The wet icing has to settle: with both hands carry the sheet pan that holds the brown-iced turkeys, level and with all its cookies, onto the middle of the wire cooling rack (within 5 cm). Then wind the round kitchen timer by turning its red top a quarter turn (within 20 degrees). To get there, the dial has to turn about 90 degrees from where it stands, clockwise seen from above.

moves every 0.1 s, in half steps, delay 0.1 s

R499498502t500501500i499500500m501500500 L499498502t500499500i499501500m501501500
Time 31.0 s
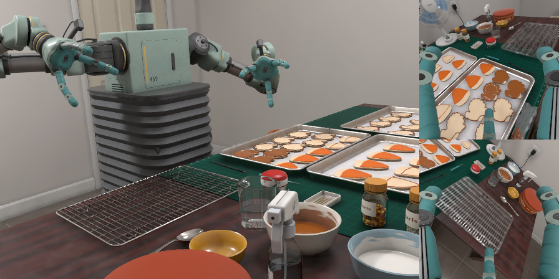C515 R427521517578548460454501411142t500418647i571541647m429541647e322513573 L545541595492531405405468497142t500582647i571459647m429459647e560556712

R510502501502500501500t500509500i492496500m508496500 L510498506503498503500t500491500i492505500m508505500
R528508495507502504500t500512500i490494500m510494500 L528502516509496505500t500488500i490506500m510506500
R557516489516504506500t500511500i491494500m509494500 L555506529518492510500t500489500i490505500m510506500
R587526482523506510500t500508499i491495499m509495499 L579512540525490514500t500492500i491505500m509505500
R612534481528506511500t500506500i491495500m509495500 L597514547532486518500t500494500i490505500m510505500
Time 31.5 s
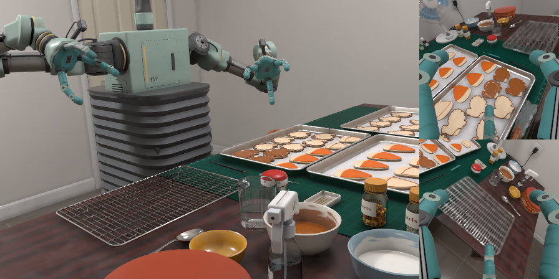C515 R432522516577551462454503412123t500431647i560535647m440535647e326510564 L549542597494536407406465493123t500570647i560465647m440466647e561552715

R632540482529508512500t500505500i491495500m509495500 L604516551534486519500t500495500i490506500m510505500
R641542487529508512500t500506500i490494500m510494500 L604518551535484517500t500495500i491506500m510505500
R644544495528508511500t500507500i490494500m510494500 L600518550535486517500t500493500i490506500m510506500
R643544502528508511500t500508500i490494500m510494500 L594518547532486518500t500492500i490506500m510506500
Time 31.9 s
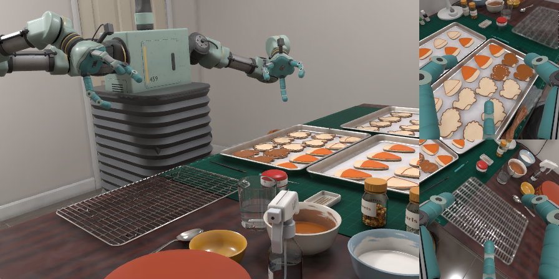C515 R451529513572562468450514414101t500438647i549528647m451528647e344511538 L565545605496551414411459480101t500563647i549472647m451471647e562542720

R644546511526508509500t500508500i490494500m510494500e671538370 L590518546531486516500t500492500i490506500m510506500
R643548518525508511500t500508500i490494500m510494500e673532388 L585520545529486515500t500492500i490506500m510506500
R642550528523506510500t500508500i490494500m510494500 L582522542529488515500t500492500i490506500m510506500
R639552535523506510500t500508500i489494500m511494500 L581524541529488515500t500491500i489506500m510506500
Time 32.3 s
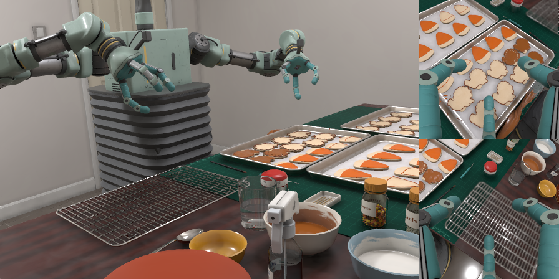C515 R472536515567570475446523419076t500448647i537522647m463522647e369516520 L578549611497564423417456467076t500553647i537479647m463478647e564536720

R635554543523506510500t500511500i489494500m511494500 L579526540528488516500t500489500i489506500m511506500
R633556549523506510500t500512500i489494500m511494500 L578528538527488515500t500488500i489506500m511507500
R627560555523506510500t500512500i489494500m511494500 L578530538528488514500t500488500i489506500m511507500
R622564561523506510500t500512500i495497500m505497500 L576532537528488514500t500487500i495503500m505503500
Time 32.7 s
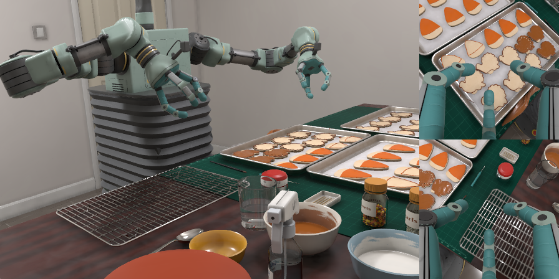C515 R493545521562576482442529424049t500460647i525515647m475515647e394520512 L591554617495574433423454456049t500540647i525486647m475485647e566534717

R618568565523506510500t500513500i495497500m505497500 L576534537529488515500t500487500i495503500m505503500
R611572567523506510500t500513500 L575538536529486515500t500487500
R604574569522506508500t500503499i493496498m507496498 L573540534529488515500t500494498i489506496m511506496
R588570563520504507500t500510495i483490492m516490492 L565540529526488512500t500496499i499501499m501501499
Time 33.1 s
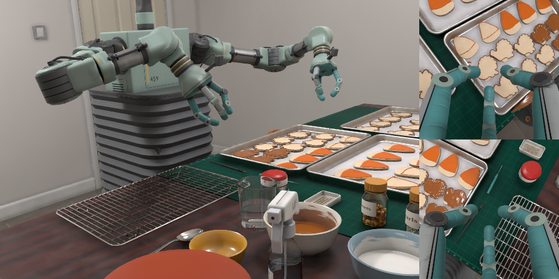C515 R510556531558581490438535430030t500476647i519511647m481511647e415526512 L602560623493582444429456444029t500524647i519489647m481489647e569532711

R569558555518504507500t500504499i496497498m504497498 L553534525521490510500t500498500
R547540538t500511497i491495495m509495495 L535524517516492506500
R524522524t500498503i509505504m491505504
Rt500497502 Li501499501m499499501
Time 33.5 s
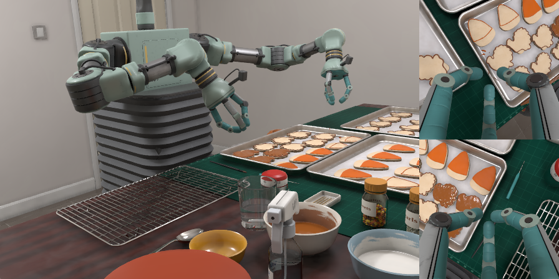C515 R521565539554584496435538434009t500483644i509505642m490505642e427531514 L611565627490588453435458436026t500521647i518490646m482490646e571531706

hold
L499496502500500500500
hold
R498498499
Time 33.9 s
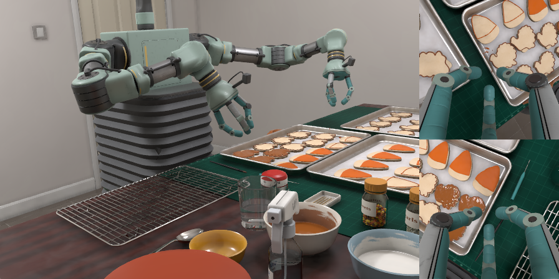C515 R522566540554584496435539435025t500479646i518510646m482510646e427531514 L611566628490588454435459436027t500521647i519489647m481489647e571531706

hold
R500508500 L494506498
R503524500 L491522492
R509548502 L488548487
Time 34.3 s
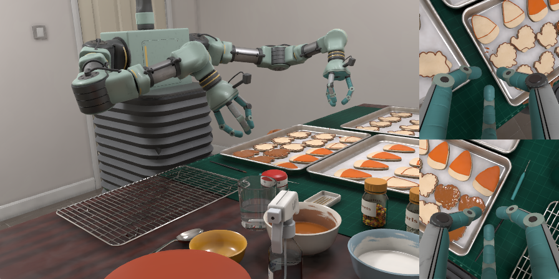C515 R522566539554584496435539435026t500479646i518510647m482510646e427532515 L611566628490588454435459436027t500521647i519489647m481489647e571531706

R516572503 L483572480500498500500
R519588503501498498500 L483588477
R519594503 L483592477e489554488
R516584503 L486582483e492548485
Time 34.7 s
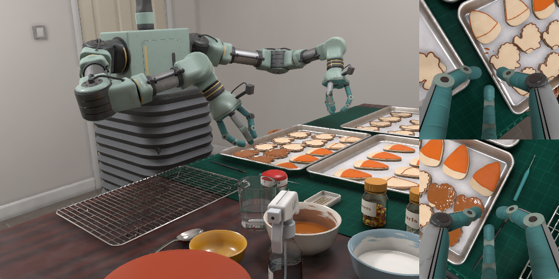C515 R525577540554584496435539435026t500479646i518510647m482510646e428539517 L610577625490588454436459435027t500521647i519489647m481489647e570537705

R510568504500500500500 L489568488e492544485
R507552504 L492552491
R505542504 L492542493
R503530505 L494528495
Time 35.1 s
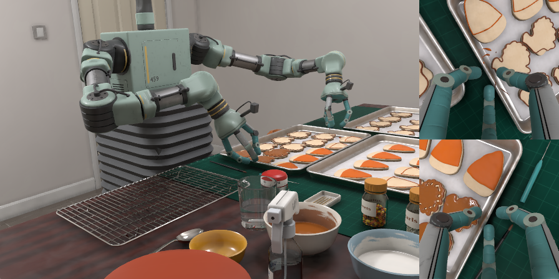C515 R527587540554584497435539434026t500479646i518510647m482510646e429545519 L608587623491588454436459435027t500521647i519489647m481489647e569543704

hold
hold
R499502502 L496500499
hold
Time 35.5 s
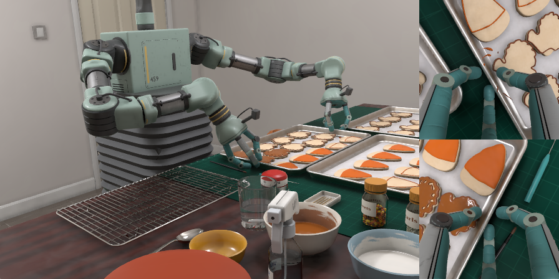C515 R527590541554584497435539434025t500479646i518510647m483510646e429546519 L608590622491588454436459435027t500521647i519489647m481489647e568544704

Rm498501501
Rt500501500i499500500 Lt500499500i499501500m501501500
Rt500505500i496498500m502499501 Lt500495500i495503500m504503500
Lt500495500
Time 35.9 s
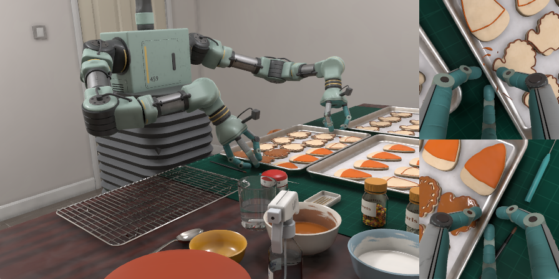C515 R527590541554584497435539434024t500479646i518510647m483510646e430546519 L608591622491588454436459435025t500521647i518489647m482490646e568544704

Rt500505500i496497500m502498501 Lt500495500i495503500m504502500
Rt500505500i496497500m503498501 Lt500495500i495503500m504502500
Rt500505500i496497500m503498501 Lt500495500i495503500m504502500
Rt500505500i495497500m504498500 Lt500495500i495503500m504502500
